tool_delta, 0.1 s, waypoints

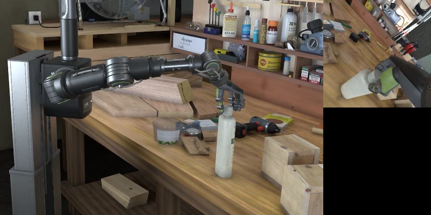R 254 469 1594, 4 100 1, 79 -4 61, 44, tips 16 20 113, 25 80 114, 7 81 114, -11 81 111, -28 81 98. Camera 731, 1 29 96, 100 -3 0

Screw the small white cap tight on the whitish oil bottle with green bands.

R499499499500500501497t500503500i500501500m500496500r500496500l500496501
